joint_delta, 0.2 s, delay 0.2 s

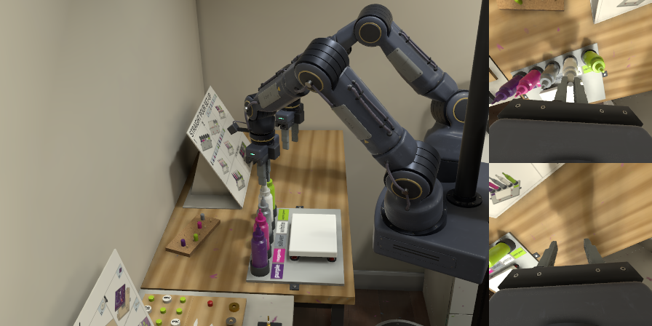R joints -36 55 -38 81 13 55 3, 541 -100 142, 0 0 -100, 0 -100 0, 52. L joints 5 32 14 101 -34 56 30, 469 193 172, 0 0 -100, 3 -100 0, 12. Torso joints 576. Base. Camera -229 1335 951, 49 -73 -48, -85 -53 -6

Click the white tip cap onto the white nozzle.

L500506497503496492502488 B500500500
